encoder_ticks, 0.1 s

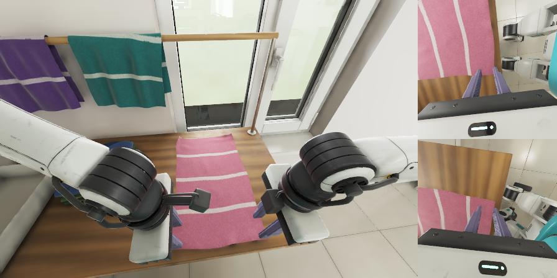R joints 95 48 -97 140 -94 79 -5, 301 -130 51, 6 11 -99, -99 -12 -8, 34. L joints 112 30 -111 139 -91 66 25, 280 77 51, 9 -9 -99, -99 -13 -8, 34. Torso joints 269. Base. Head 0 42. Camera 153 0 465, 74 0 -67, 0 -100 0
3127,2597,950,3636,979,2949,1988,34,3320,2385,785,3631,1008,2797,2332,34,269,0,0,2048,2048,2526

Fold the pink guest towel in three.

3100,2599,929,3649,934,2937,2003,34,3293,2371,763,3641,957,2787,2367,34,270,0,0,2048,2047,2526
